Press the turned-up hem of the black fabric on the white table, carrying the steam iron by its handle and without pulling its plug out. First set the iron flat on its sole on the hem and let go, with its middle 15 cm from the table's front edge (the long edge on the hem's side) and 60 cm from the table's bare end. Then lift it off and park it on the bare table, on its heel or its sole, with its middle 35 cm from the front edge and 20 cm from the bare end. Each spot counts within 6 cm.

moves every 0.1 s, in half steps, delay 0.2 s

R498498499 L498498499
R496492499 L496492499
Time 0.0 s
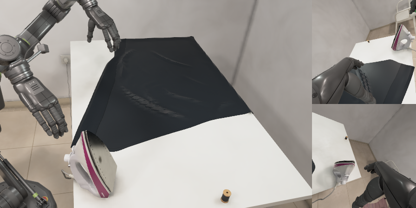C537 R438637406500600500584500445096t515488623i521606624m504606625r487607622l472604602e360605364 L460623505500600500416500555096t515512623i521394624m504394625r487393622l472396602e401616571

R496476500e498482506 L496476500e499484504
R496458500e495466507 L494458500e496464505
R496442500499500497500e494452510 L496442500499500497500e494446504
R496440499e495450513 L496440499e493438502
R498444499500500500500e496452511 L499442497e494440500
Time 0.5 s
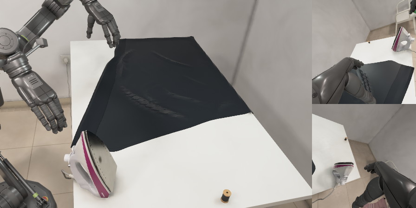C537 R437631406500600500584500445096t515488623i521606624m504606625r487607622l472604602e360601365 L460617505500600500416500555096t515512623i521394624m504394625r487393622l472396602e400612571

R499452497e496454509 L499450497e496446500
R501460496e497458507 L501458498e497452501
R501464496e498460506 L501462496502500501500e499456502
R501474496e499466502 L501472496e503466503
hold
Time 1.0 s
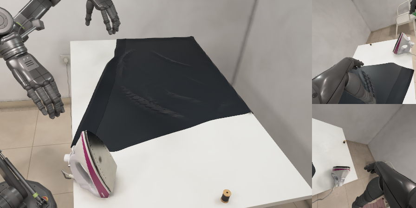C537 R437619406500600500584500445096t515488623i521606624m504606625r487607622l472604602e358589367 L460604505501600500416501555096t515512623i521394624m504394625r487393622l472396602e399597572

R499498497502500501500
L499500497
L499496497500500500500
hold
Lt500499500i500501500m500501500r500501500l500501500
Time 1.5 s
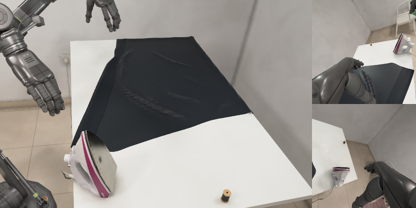C537 R438617406499600500584501445096t515488623i521606624m504606625r487607622l472604602e358585367 L460602505500600500416500555096t515512623i521394624m504394625r487393622l472396602e399593572

L503514486496496499500t500494501i500506501m500507500r500507500l500505503
L512538470490490498500t500488501i500511501m500512500r500512500l500508504
L521564452482484497500t500485501i500514501m500512500r500512500
L525580441476478495500t500487500i500512500m500512500r500512500l501507503
L527590437474476494500t500492501i500504500m500502500r500506500l501506503
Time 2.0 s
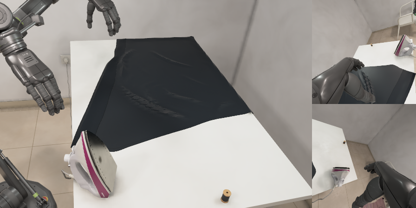C537 R437617406500600500584500445096t515488623i521606624m504606625r487607622l472604602e358585367 L462607501501600496414503551085t515503624i521404625m504403625r487403622l472402606e400594572

L526594439472476494500t500499500m500501500r500501500l500507503
L524596439472476494500t500499500i500502500m500504500r500503500
L522596438471474493500t501481498i500510500m500506500
L517588445472476494500t500501500i500499500m500501500r500501500l500499500
L512574453474478494500t500503500i500499500m500501500r500501500l501500500
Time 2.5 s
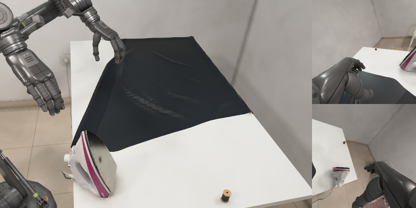C537 R438617406500600500584500445096t515488623i521606624m504606625r487607622l472604602e358585367 L469631486509596475406517530066t515493625i521412626m504411625r488411622l472411609e407609573

L510566459476480495500e530604484
L509572456474478494500e533642470
L507576449470478495500e526648461
L504582450470476495500
L500580451471474493500
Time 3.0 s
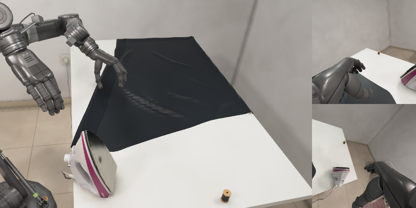C537 R438617406500600500584500445096t515488623i521606624m504606625r487607622l472604602e358585367 L473650474520588456404525507064t515492625i521413626m504413625r488413622l473411609e414632570

L494576450471474491500
L488570453471474491500
R496498499 L485568451471476491500
L480564452469476490500
L473560449469476490500e440610429
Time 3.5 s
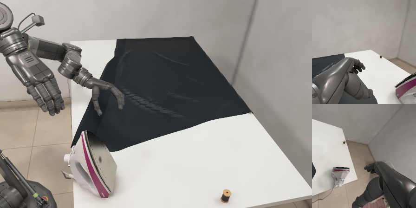C537 R438617406500600500584500445096t515488623i521606624m504606625r487607622l472604602e358585367 L473669461535573441406529480064t515492625i521413626m504414625r488413622l473411609e413665558

L467554448470476488500e432598426
L461550446471476486500e425588423
L457546445471476486500e419580421
L449538444471478486500e415568420
L443532441472478485500e415558420
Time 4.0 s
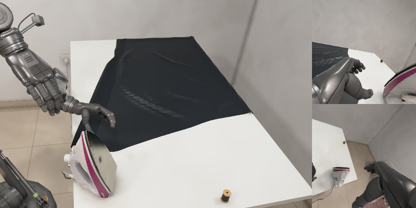C537 R438617406500600500584500445096t515488623i521606624m504606625r487607622l472604602e358585367 L467683448554552434416528454064t515492625i521413626m504414625r488413622l473411609e398691540

L434526438471480482500e415546420
L427518435471480480500e427534422
L417512431471482480500e444524424
L412504429472484478500e453516424
L418496436474488479500e460510431
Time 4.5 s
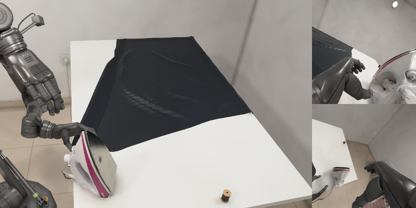C537 R437617406500600500584500445096t515488623i521606624m504606625r487607622l472604602e358585368 L452690432571527435430525433064t515492625i521413626m504414625r488413622l473411609e378705520

L430492447479490481500e467504442
L458492471487494489500
L483496489
hold
hold
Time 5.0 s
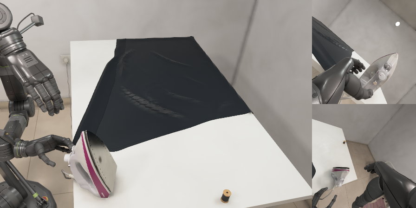C537 R437617405500600500584500445096t515488623i521606624m504606625r487607622l472604602e358585368 L436688420579505439440522423064t515492625i521413626m504414625r488413622l473411609e369707504

hold
L517508489
L535518477502500501500
L550524466
L553522463t500498500i500502500m500502500r500502500l500501500
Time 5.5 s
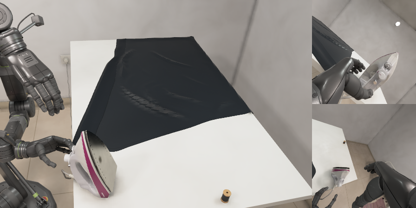C537 R437617406500600500584500445096t515488623i521606624m504606625r487607622l472604602e358585368 L438690419579505439439522424064t515492625i521413626m504414625r488413622l473411609e369707504

L551514462t500496500m500501500l500502500
L546506464t500487499i500506500m500504500r500505500l499504500
L538502470t500497500i500503500m500504500l499502500
L531500476t500494500i500504500r500506500l500506500
L528500479t501483497i500511499m500507499r500505500
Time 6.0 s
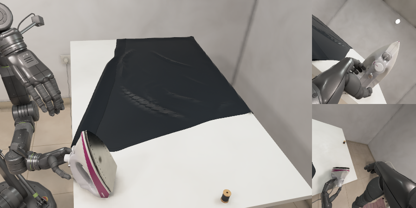C537 R438617405500600500584500445096t515488623i521606624m504606625r487607622l472604602e358585368 L451694410579506439439522424053t515485624i521417626m504416625r488417622l472415610e377705494

L524500482t500499500i500505500m500504500r499500500l500503500
L516498487t500491498i500506499m500505499r500502500l500501500
Lt499509501i500497500m500501500r500501500
L500498500
Lt500502501i500502500m500502500r500503500l500499500
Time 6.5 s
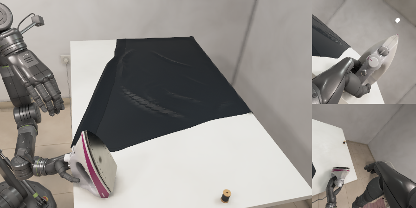C537 R438617405500600500584500445096t515488623i521606624m504606625r487607622l472604602e358585368 L457694405579506439439522424037t515476623i521426625m504423625r487421622l473419610e381703488

Lt500496500i500504500m500504500r500505500
Lt500496500i500504500r500505500
Lt500496500i500504500m500504500r500505500l500499500
L497498501t500497500i500504500m500504500r500505500
Lt500497500i500504500m500504500r500505500l500499500
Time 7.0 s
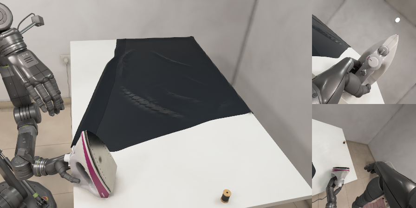C537 R437617405500600500584500445096t515488623i521606624m504606625r487607622l472604602e358585368 L457694405579506439439522424036t515478624i521427625m504427625r487427622l473418610e381703488

Lt500497500i500504500m500504500r500505500l500499500
Lt500497500i500504500m500504500r500505500
Lt500497500i500504500m500504500r500501500l500499500
Lt500497500i500504500m500504500
Lt500497500i500504500m500504500r500499500l500499500
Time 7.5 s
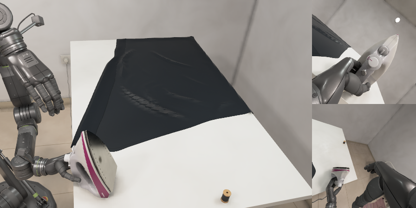C537 R438617405500600500584500445096t515488623i521606624m504606625r487607622l472604602e358585368 L457694405579506439439522424025t515473624i521434625m504433625r487433622l472417610e381703488

Lt500501500i500499500m500504500
Lm500504500
Lm500504500l500499500
Lm500504500
Lm500504500
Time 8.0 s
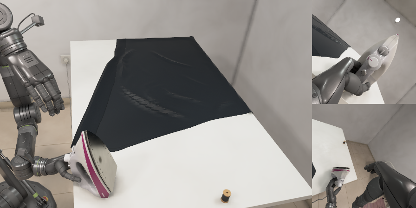C537 R438617405500600500584500445096t515488623i521606624m504606625r487607622l472604602e358585368 L457694405579506439439522424021t515473624i521435625m504440625r487432622l472415609e381703488

Lm500504500l500499500
Lm500504500
Lt501487497i500506499m500502499r500503499
Lt502475492i499513496m500505497r500504499l500501500
L498496499t503468487i499517494m500508495r500505499
L497484501t503469486i499515494m500509495r501506499l500501500
L497468503500500500500t503471487i500512496r501506498l500501500
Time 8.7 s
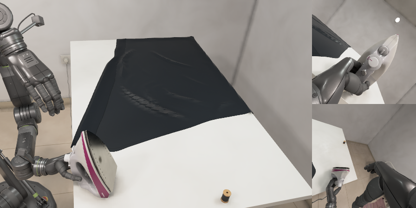C537 R438617405500600500584500445096t515488623i521606624m504606625r487607622l472604602e358585368 L457694405579506439439522424012t516468623i521438624m504445624r487433621l472414609e381703488

L499442504499506504500i500508498m501505499r501506498
L497420501496512509500m501502500l500501500e508500507
L497408501498518516500t504475489i500511497m500500501r500501500l500501500e510500506
L496404500498520516500e526496506
L496418500499520514500t505478491i500513496e543490510
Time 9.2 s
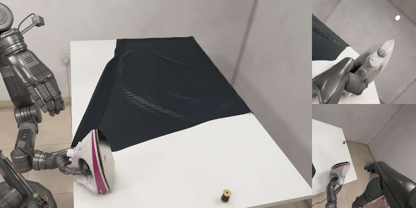C537 R438617405500600500584501445096t515488623i521606624m504606625r487607622l472604602e358585368 L457686405576509435435518426002t514462621i520441623m505451622r488440620l472416610e381704490

L494438498498516510500t505480492m500502499r500501500l500501500e551486511
L496466500500510504500t504479491i501515495m500504498e535490509
hold
hold
Li499512496l500501500
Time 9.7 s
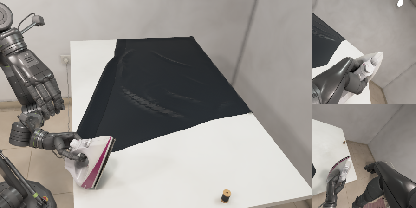C537 R438617406500600500584501445096t515488623i521606624m504606625r487607622l472604602e358585368 L456671404564516425423507436000t515459620i520443622m504451622r488441620l472417610e389702492

hold
hold
L497492501
L497490501
hold
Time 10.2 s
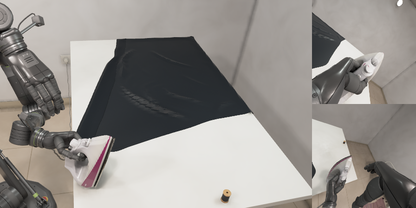C537 R438617406500600500584501445096t515488623i521606624m504606625r487607622l472604602e358585368 L456671404564516424423507437000t514460620i520444622m504452621r488441620l472418610e389702492

hold
hold
hold
hold
hold
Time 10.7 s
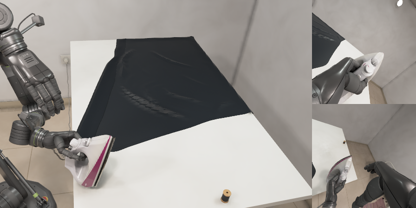C537 R438617405500600500584501445096t515488623i521606624m504606625r487607622l472604602e358585368 L456671404564516424423507437000t514460620i520444622m504452621r488441620l472419610e389702492

hold
hold
hold
hold
hold
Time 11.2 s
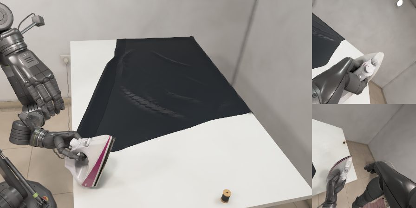C537 R438617406500600500584501445096t515488623i521606624m504606625r487607622l472604602e358585368 L456671404564516424423507437000t514460620i520444622m504452621r488441620l472419610e389702492

hold
hold
hold
hold
hold
